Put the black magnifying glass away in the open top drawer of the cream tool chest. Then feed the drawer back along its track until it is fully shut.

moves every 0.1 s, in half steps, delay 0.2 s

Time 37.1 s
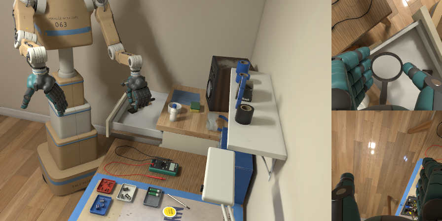C531 R372707588500600500600500500156t500404681i543593684m514593684r486593684l457593684e331651662 L482753695506599490428512568075t500552680i543451683m514451683r486451683l457451683e439701777

R497496506 L511566570513486507500
L507576559509490505500
L504584545
L501586528
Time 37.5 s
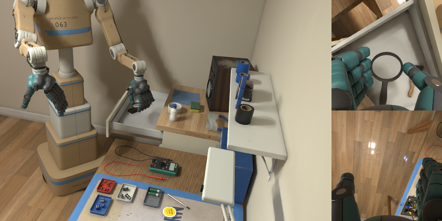C531 R372707589500600500600500500156t500404681i543593684m514593684r486593684l457593684e332651662 L484768711501600499421502561075t500552680i543451683m514451683r486451683l457451683e440703785

L499584516500500497500
L497576506
L496562502
L497546500
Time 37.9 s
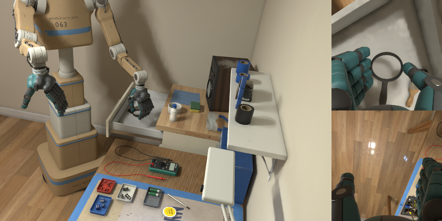C531 R372707588500600500600500500156t500404681i543593684m514593684r486593684l457593684e332651662 L485788717500600500420500560075t500552680i543451683m514451683r486451683l457451683e439704784

L499530501
L497512500
L497502503
hold
